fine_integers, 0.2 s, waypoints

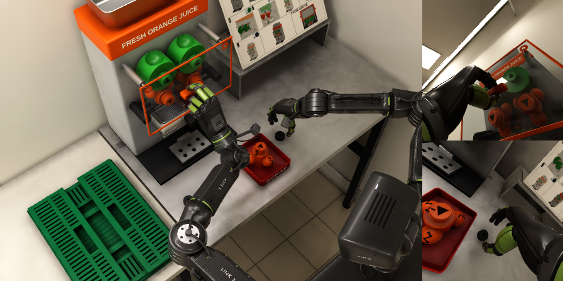R 561 -259 66, 0 0 -100, 100 0 0, 55, tips 15 12 124, 24 82 125, 6 82 125, -10 40 66, -22 39 60. L 675 1 325, 100 4 6, 6 -3 -100, 11, tips 14 -32 124, 24 -58 125, 6 -58 125, -10 -43 56, -22 -42 51. Base. Camera -80 509 1305, 48 -36 -80, -62 -78 -2
56115,-25904,6559,22191,22215,47,5517,1529,1168,12399,2407,8171,12526,584,8198,12534,-995,4044,6582,-2171,3940,5963,67492,87,32521,-12015,11214,-12327,1078,1442,-3220,12393,2387,-5764,12477,596,-5833,12505,-1009,-4277,5570,-2185,-4190,5093,0,0,0

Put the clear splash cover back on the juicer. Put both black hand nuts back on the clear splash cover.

56090,-25900,6586,22186,22213,41,5510,1536,1177,12401,2410,8168,12528,584,8196,12538,-1004,4010,6552,-2151,3942,5975,67695,88,32697,-12000,11204,-12334,0,1734,-5317,11691,2223,-4927,12160,590,-5108,12185,-1012,-4264,5575,-2125,-4118,5119,5,-7,3
